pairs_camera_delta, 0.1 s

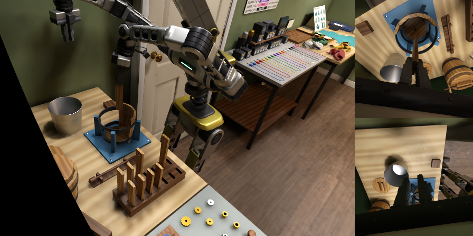R -476 -349 1083, -14 77 62, 57 -45 68, 16. L -238 -152 1019, -29 80 52, 14 58 -81, 9. Base. Camera 864, 14 -77 -62

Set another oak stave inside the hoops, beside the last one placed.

R: position x=+0 y=+0 z=+0 | L: position x=-20 y=-29 z=+30 rotation rx=-0.2 ry=-5.0 rz=-4.3 grip=-9 | base forward=+0 left=+0 turn_left=+0.0
